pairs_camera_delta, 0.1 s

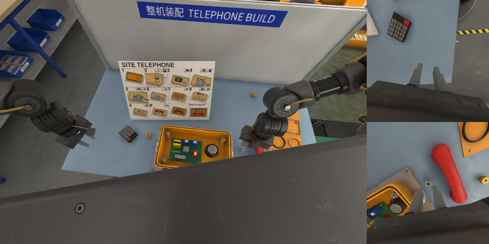R 280 101 696, 0 45 90, 92 35 -17, 24. L -395 78 662, 0 45 89, -40 82 -41, 28. Base. Camera 1559, 0 -45 -89

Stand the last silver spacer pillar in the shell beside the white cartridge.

R: position x=+3 y=+5 z=+13 rotation rx=+0.2 ry=-0.4 rz=-0.8 | L: position x=-1 y=+0 z=+1 | base forward=+0 left=+0 turn_left=+0.0
